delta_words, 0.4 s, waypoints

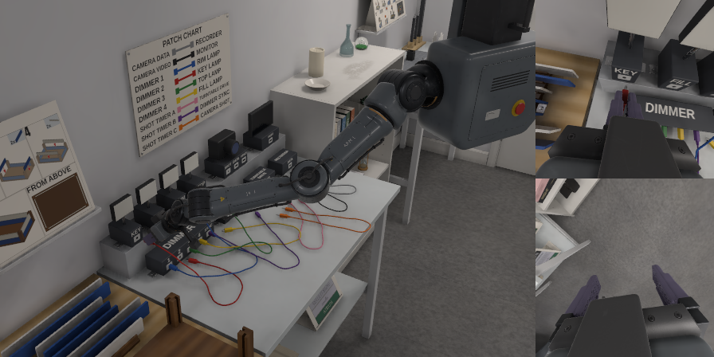R 807 950 2074, 0 100 0, 88 0 47, 94. L -346 989 1322, -61 70 38, 53 0 85, 11. Base. Camera 1126, 0 51 86, 100 0 0

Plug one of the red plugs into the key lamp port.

R right 0 L left 11 up 1 away 1 tipaway 0 close 11 B500500500
